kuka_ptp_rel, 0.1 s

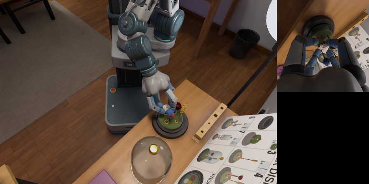R joints -74 116 11 133 -41 26 -63, 453 119 100, 43 40 -81, 59 55 59, 42, tips 0 -31 157, 25 0 159, 0 30 158, -24 0 159. Torso joints 523. Base. Camera 790 -22 714, -56 5 -83, 7 100 1

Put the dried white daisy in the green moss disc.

PTP_REL {A1 0.12, A2 -0.21, A3 0.43, A4 -0.07, A5 0.20, A6 -0.08, A7 -0.13}
GRIP(42.1)
